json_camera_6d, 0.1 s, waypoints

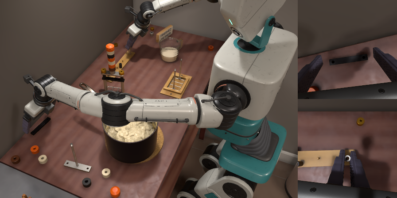R -101 -274 1551, -37 47 80, 55 -58 60, 12. L -443 82 1206, -39 49 78, 50 -60 62, 118. Base. Camera 941, 0 -72 -69
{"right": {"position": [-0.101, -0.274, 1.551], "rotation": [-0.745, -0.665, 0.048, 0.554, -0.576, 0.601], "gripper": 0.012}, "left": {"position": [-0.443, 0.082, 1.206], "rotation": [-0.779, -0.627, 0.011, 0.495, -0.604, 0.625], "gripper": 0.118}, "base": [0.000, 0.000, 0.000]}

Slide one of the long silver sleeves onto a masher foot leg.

{"right": {"position": [-0.101, -0.275, 1.550], "rotation": [-0.745, -0.665, 0.048, 0.554, -0.576, 0.601], "gripper": 0.000}, "left": {"position": [-0.443, 0.082, 1.206], "rotation": [-0.779, -0.627, 0.011, 0.495, -0.604, 0.625], "gripper": 0.118}, "base": [0.000, 0.000, -0.001]}
